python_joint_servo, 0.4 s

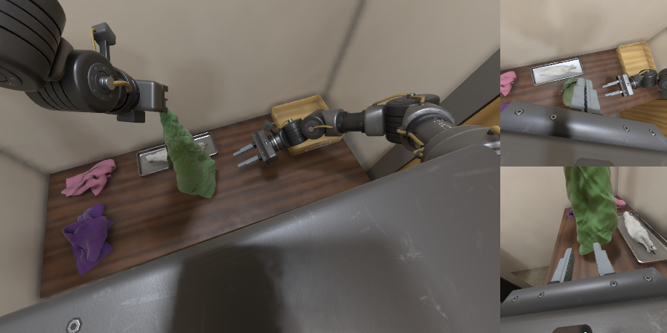R joints 47 41 -90 81 -16 37 36, 463 -110 168, -1 96 -29, 100 1 0, 35. L joints 131 9 -126 131 -42 -23 -2, 496 49 465, 54 -28 -80, -44 -90 1, 2. Torso joints 944. Base. Camera 110 -22 820, 43 -16 -89, -34 -94 0
right.servo_j([0.823, 0.709, -1.577, 1.410, -0.281, 0.654, 0.624])
right.gripper.move(0.035)
left.servo_j([2.279, 0.151, -2.207, 2.280, -0.731, -0.403, -0.030])
left.gripper.move(0.002)
torso.move(0.944)
base.move(0.000, 0.000, 0.000)

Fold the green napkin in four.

right.servo_j([0.823, 0.707, -1.578, 1.408, -0.281, 0.654, 0.624])
left.servo_j([2.349, -0.017, -2.214, 2.211, -0.837, -0.242, 0.377])
left.gripper.move(0.003)
